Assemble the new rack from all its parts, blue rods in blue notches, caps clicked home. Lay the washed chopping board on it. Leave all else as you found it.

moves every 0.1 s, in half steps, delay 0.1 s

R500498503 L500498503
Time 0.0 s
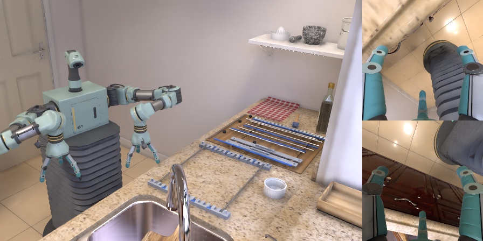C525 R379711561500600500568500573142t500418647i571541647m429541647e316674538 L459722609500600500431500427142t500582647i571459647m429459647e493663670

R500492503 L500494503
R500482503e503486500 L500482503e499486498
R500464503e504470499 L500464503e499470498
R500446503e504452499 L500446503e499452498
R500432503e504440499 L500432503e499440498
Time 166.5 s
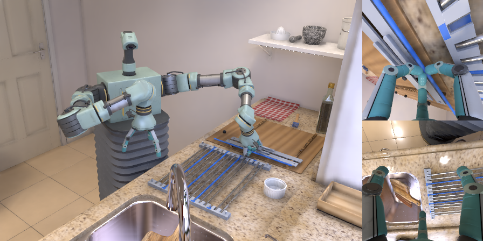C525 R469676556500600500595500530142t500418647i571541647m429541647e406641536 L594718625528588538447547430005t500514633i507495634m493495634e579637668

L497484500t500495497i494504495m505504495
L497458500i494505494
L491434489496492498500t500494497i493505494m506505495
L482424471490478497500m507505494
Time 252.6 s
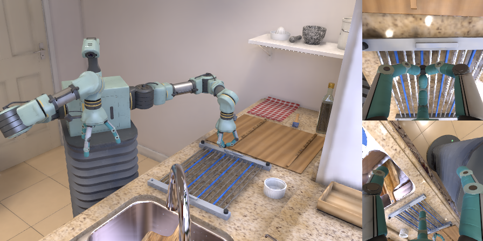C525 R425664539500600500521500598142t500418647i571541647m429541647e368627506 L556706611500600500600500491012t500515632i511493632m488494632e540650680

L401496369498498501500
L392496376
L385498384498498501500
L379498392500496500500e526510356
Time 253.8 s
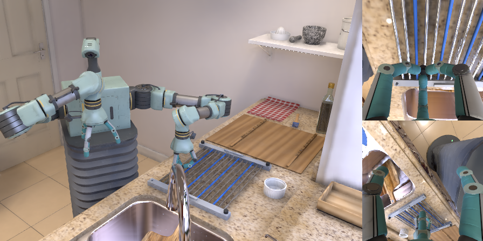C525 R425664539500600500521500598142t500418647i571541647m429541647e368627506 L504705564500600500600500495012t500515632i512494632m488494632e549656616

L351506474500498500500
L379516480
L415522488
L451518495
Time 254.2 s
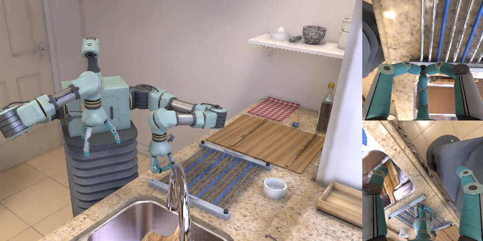C525 R425664539500600500521500598142t500418647i571541647m429541647e368627506 L482706558501600500600499496012t500515632i512494632m488494632e540659593

hold
hold
hold
Li480510483m517509486
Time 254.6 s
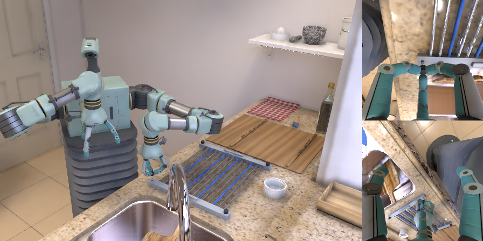C525 R425664539500600500521500598142t500418647i571541647m429541647e368627506 L476709557500600500600500496012t500515632i512494632m488494632e537662588

hold
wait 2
L501498502
hold
hold
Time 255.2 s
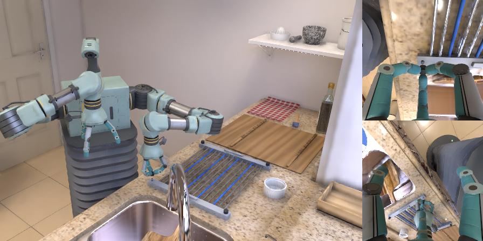C525 R425664539500600500521500598142t500418647i571541647m429541647e368627506 L476709557500600500600500496012t500515632i512494632m488494632e537662588

hold
hold
L497508502495500504500
L497516502491500505500
L495522504491500505500
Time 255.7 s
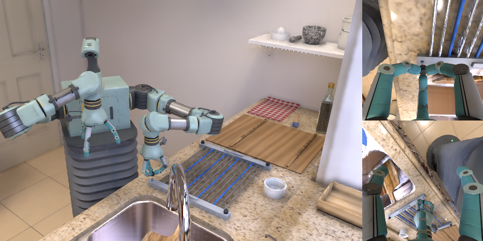C525 R425664539500600500521500598142t500418647i571541647m429541647e368627506 L476710557500600499600500496012t500515632i512494632m488494632e537662588

L497522502
L497518502
L498516501
L498512501
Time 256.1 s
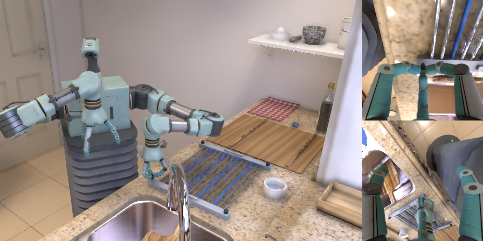C525 R425664539500600500521500598142t500418647i571541647m429541647e368627506 L476713557498600496600502496012t500515632i512494632m488494632e538665591

L498510501
hold
L498504501t500486489i479510481m519509485
Li480509482m517509486
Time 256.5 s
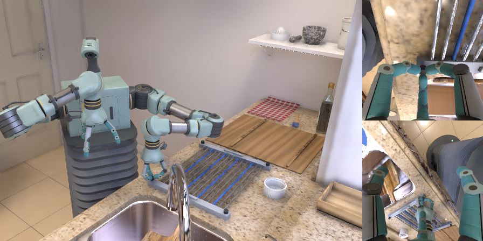C525 R425664539500600500521500598142t500418647i571541647m429541647e368627506 L476715557498600496600502496012t500515632i512494633m488494632e538667591

hold
hold
L498504501
L498510501
L498518501
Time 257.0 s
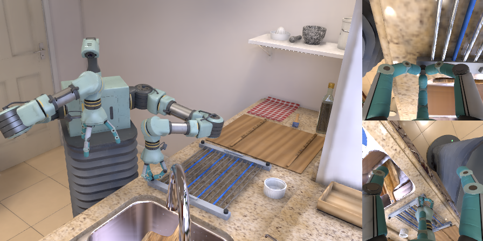C525 R425664539500600500521500598142t500418647i571541647m429541647e368627506 L476715557498600496600502496012t500515632i512494632m488494632e538667591

L498522501
L498530501t500485488i478511479m520510484
L498536501t500483487i477513478m522512479
L498536501t500481486i475514476m524513477
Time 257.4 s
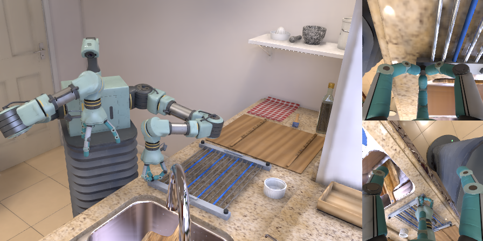C525 R425664540500600500521500598142t500418647i571541647m429541647e368627506 L476716557498600495600502496013t500515631i512493631m488494631e538668592

L498532501
L498522501t500481487m524513479
L498512501i475514478
L498504501
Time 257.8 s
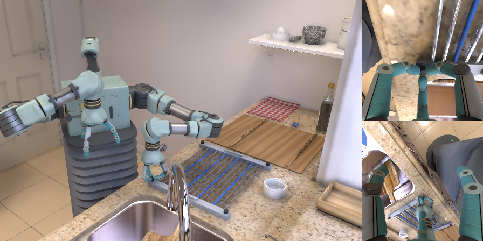C525 R425664540500600500521500598142t500418647i571541647m429541647e368627506 L476717557498600495600502496013t500515630i513493630m487493629e538668592

L498496501
L498496501
hold
Li475514475m524514477
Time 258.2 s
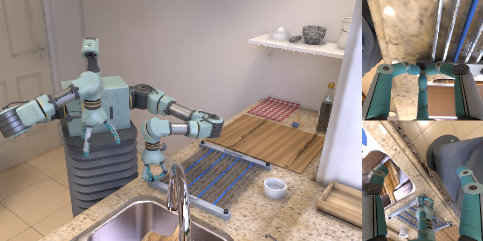C525 R425664539500600500521500598142t500418647i571541647m429541647e368627506 L476716557498600496600502496013t500514631i512493631m488493630e538668591

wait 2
Lt500490493i485508489m514508490
Lt500499500i499500500m501500500
Lt500502500i501499500m499499500
Lt500503500i502498500m498498500
Lt500504500i504498500m496498500
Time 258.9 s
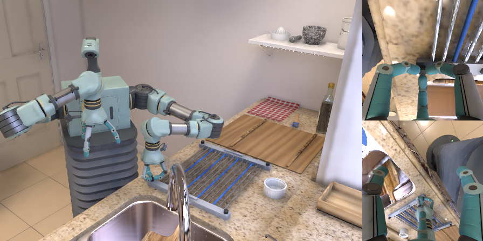C525 R425664539500600500521500598142t500418647i571541647m429541647e368627506 L476716557498600496600502496014t500515632i513493632m488493631e538668591

Lt500509501i508496500m492496501
Li508495500m493496501
Lm494496501
Li503498501m497498501
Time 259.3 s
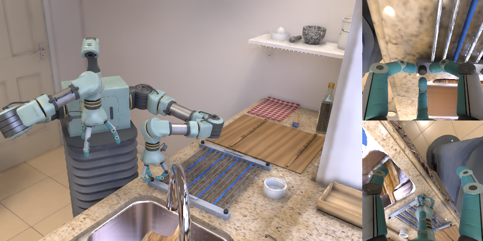C525 R425664539500600500521500598142t500418647i571541647m429541647e368627506 L476717557498600496600502496030t500524633i520489632m481489632e538668591

hold
R488502494499500498500 L497482502
R470508478498500494500 L498456501
R446518456497498487500 L498420501
R420526433495498481500 L497384500
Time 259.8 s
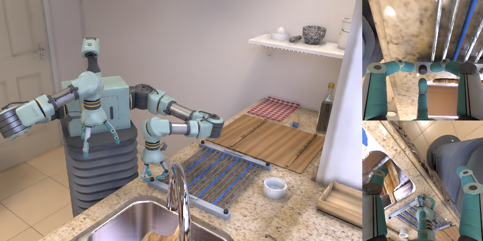C525 R424665539500600500521500598142t500418647i571541647m429541647e366627505 L476715557498600496600502496034t500525633i522487633m479488632e538667591

R401532420494496476500 L496370501
R386536414495496474500 L496376501
R379538419495496474500 L495404504
R376538424495496474500 L498442504
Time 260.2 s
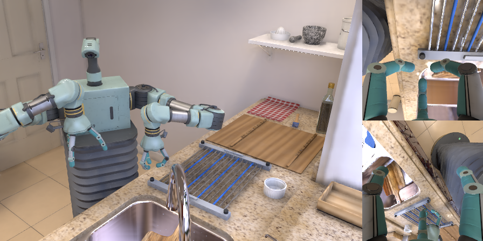C525 R412669527511599498519500598142t500418647i571541647m429541647e344634505 L476698557498600496600502496034t500525633i522487633m479488632e538656589

R372538432493498475500
R368538440493498475500
R364538448493498475500
R360538456493498475500
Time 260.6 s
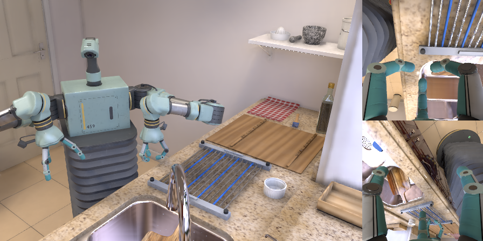C525 R394675516525597496517499599142t500418647i571541647m429541647e315645514 L475691557498600496600502496034t500525633i522487633m479488632e538651588

R356538464493496475500
R355538473493498475500
R354536481493498475500
R354536491493498475500
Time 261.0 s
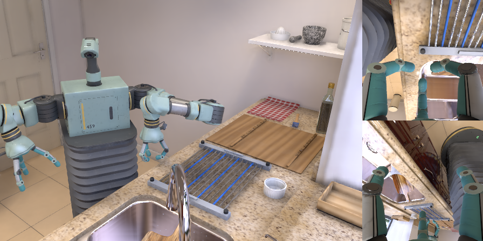C525 R373681509538592495515500599142t500418647i571541647m429541647e289651534 L475691557498600496600502496034t500525633i522487633m479488632e538651588

R353536499494498476500
R354536507494498476500
R365532511494498476500e457468637
R383528512494498479500e472480608
